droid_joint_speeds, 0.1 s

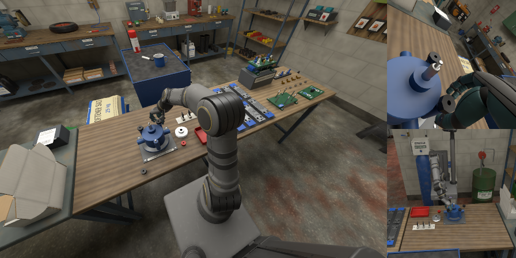R joints 19 19 23 104 27 32 -57, 525 83 130, -1 -1 -100, 78 62 -2, 39, tips 13 14 104, 20 65 105, 5 65 105. Torso joints 513. Base. Camera 7 125 659, 56 -28 -78, -45 -89 0

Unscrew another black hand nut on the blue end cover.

[-1.60, -0.18, -1.36, 0.15, -1.86, -0.26, 3.27, 0.52, 0.000, 0.000, 0.000, 0.000, 0.000, 0.000, 0.000, 0.000, 0.000, 0.000, 0.000, 0.000, 0.00]
